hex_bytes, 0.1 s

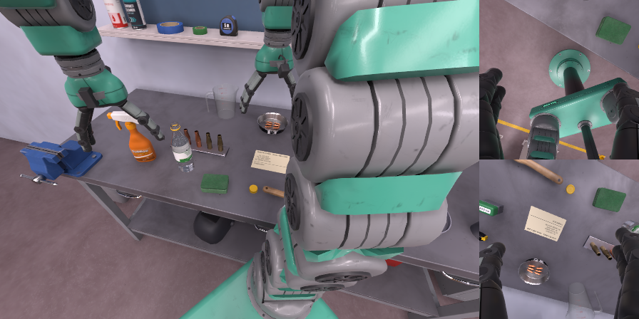R 82 279 481, 0 100 0, -98 0 -18, 126, tips 0 -75 146, 12 74 147, -12 74 147. L -257 279 333, 0 100 0, 98 0 18, 126, tips 0 75 145, 12 -74 147, -12 -74 147. Camera 592, 0 72 69, 100 0 0

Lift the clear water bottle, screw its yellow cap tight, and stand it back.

8017FE8028028008000008008008008008008008008008007F78008018017FD7FF0008007F380080080D80080080D800
